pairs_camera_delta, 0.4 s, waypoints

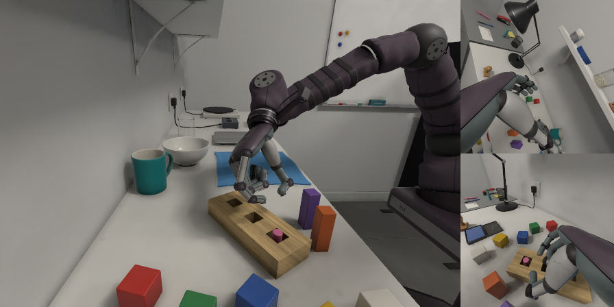R 78 85 408, 31 94 -15, -80 18 -57, 19, tips 15 17 122, 15 66 123, 7 35 80, -9 32 70, -22 31 63. L 279 -152 186, -86 0 52, 40 -64 66, 114, tips 15 24 137, 21 -109 141, 4 -109 141, -13 -110 136, -28 -111 118. Camera 298, 3 -94 -35

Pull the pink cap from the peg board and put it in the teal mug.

R: position x=+5 y=+37 z=-26 grip=-4 thumb thumb_x=+0 thumb_y=+3 thumb_z=-1 index index_x=+0 index_y=-2 index_z=+0 middle middle_x=+0 middle_y=+0 middle_z=+1 ring ring_x=+0 ring_y=+0 ring_z=+0 little little_x=+0 little_y=+1 little_z=+0 | L: position x=+0 y=+0 z=+0 rotation rx=+0.0 ry=+0.0 rz=+0.1
